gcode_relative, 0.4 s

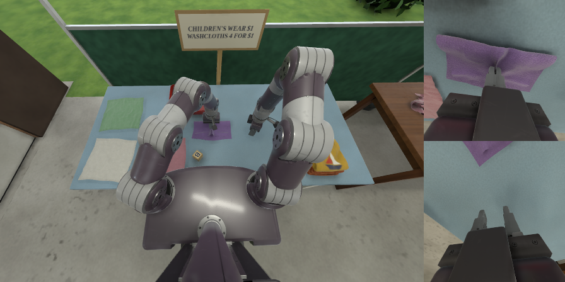R 392 -241 127, 1 0 -100, 94 -35 1, 39. L 477 -15 40, 0 0 -100, -2 -100 0, 2. Base. Camera 2 -3 841, 42 -1 -91, -3 -100 0

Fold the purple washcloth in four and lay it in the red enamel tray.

T2 G91 G1 X-9.1 Y-0.5 Z-13.7 A0.0 B0.0 C0.0 S0.0
